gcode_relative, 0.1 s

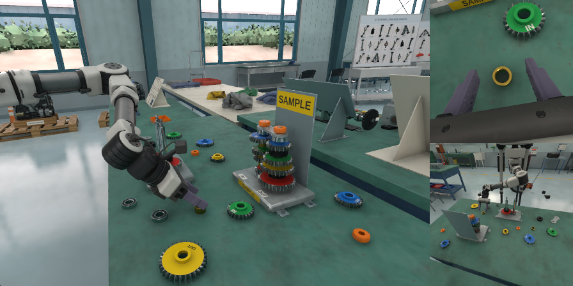R 659 -345 47, 68 -18 -71, -25 -97 1, 63. Base. Camera 382 -800 389, 56 75 -35, 79 -61 -3

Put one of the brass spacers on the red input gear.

G91 G1 X1.5 Y-0.3 Z-6.5
